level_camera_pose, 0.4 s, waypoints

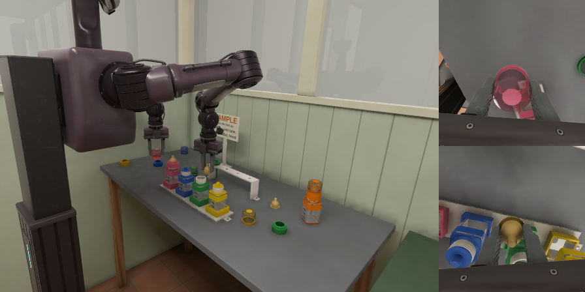R -34 388 1022, 1 100 1, 88 -1 -47, 29. L -285 379 1185, 0 100 1, 94 0 35, 47. Base. Camera 518, 1 27 96, 100 -4 0
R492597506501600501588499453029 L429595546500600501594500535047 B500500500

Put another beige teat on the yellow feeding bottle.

R501584477501600500588499453026 L446577530500600501594500535037
